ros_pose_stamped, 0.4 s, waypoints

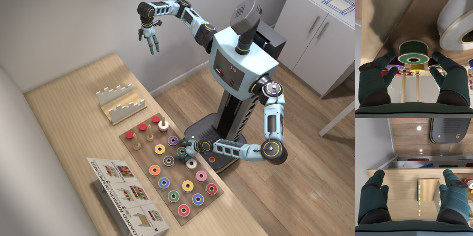R 296 -453 288, 0 0 -100, 0 100 0, 112, tips 19 -66 131, 19 66 131, -19 66 131, -19 -66 131. L 470 104 39, 42 -49 -77, 76 65 0, 72, tips 19 44 131, 19 -44 131, -19 -44 131, -19 44 131. Base. Camera 860 524 1333, -33 -40 -86, -81 59 4
right_pose: {position: {x: 0.2960, y: -0.4533, z: 0.2884}, orientation: {x: 0.000, y: -1.000, z: -0.001, w: 0.001}}
right_gripper: {position: 0.1117}
right_thumb: {thumb_x: 0.0186, thumb_y: -0.0658, thumb_z: 0.1312}
right_index: {index_x: 0.0186, index_y: 0.0657, index_z: 0.1312}
right_middle: {middle_x: -0.0186, middle_y: 0.0657, middle_z: 0.1312}
right_ring: {ring_x: -0.0186, ring_y: -0.0657, ring_z: 0.1312}
left_pose: {position: {x: 0.4696, y: 0.1041, z: 0.0389}, orientation: {x: 0.395, y: 0.853, z: -0.143, w: 0.310}}
left_gripper: {position: 0.0722}
left_thumb: {thumb_x: 0.0186, thumb_y: 0.0443, thumb_z: 0.1315}
left_index: {index_x: 0.0186, index_y: -0.0442, index_z: 0.1313}
left_middle: {middle_x: -0.0186, middle_y: -0.0436, middle_z: 0.1310}
left_ring: {ring_x: -0.0186, ring_y: 0.0435, ring_z: 0.1310}
base: {forward: 0.0000, left: 0.0000, turn_left: 0.000}

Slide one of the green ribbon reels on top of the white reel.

right_pose: {position: {x: 0.2958, y: -0.4528, z: 0.2887}, orientation: {x: 0.000, y: -1.000, z: -0.001, w: 0.001}}
left_pose: {position: {x: 0.4695, y: 0.1041, z: 0.0390}, orientation: {x: 0.401, y: 0.851, z: -0.144, w: 0.308}}
left_gripper: {position: 0.0383}
left_thumb: {thumb_x: 0.0186, thumb_y: 0.0290, thumb_z: 0.1315}
left_index: {index_x: 0.0186, index_y: -0.0296, index_z: 0.1314}
left_middle: {middle_x: -0.0186, middle_y: -0.0277, middle_z: 0.1311}
left_ring: {ring_x: -0.0186, ring_y: 0.0285, ring_z: 0.1311}
base: {forward: -0.0002, left: -0.0004, turn_left: 0.000}
